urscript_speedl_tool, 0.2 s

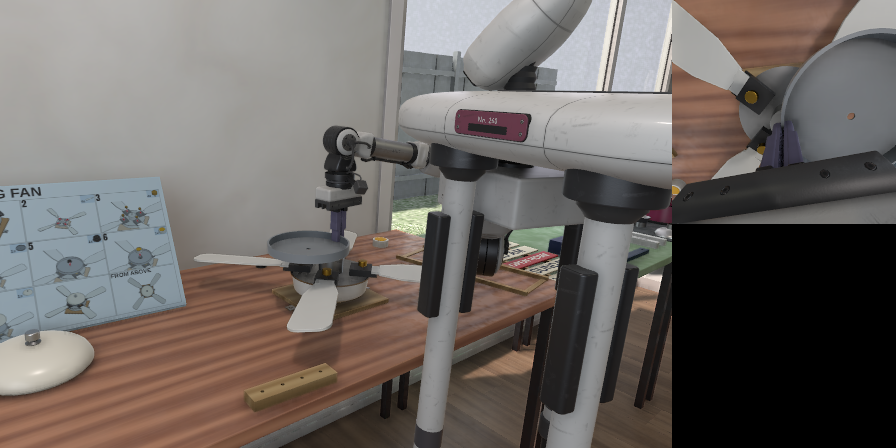R 17 325 1127, 1 100 0, -70 1 -72, 3. Base. Camera 490, 1 25 97, 100 -4 0

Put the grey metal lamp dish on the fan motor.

speedl(in_tool([-0.032, -0.224, 0.020, 0.00, 0.00, 0.00]), a=5)
rq_move(255)
set_base([0.000, 0.000, 0.00])
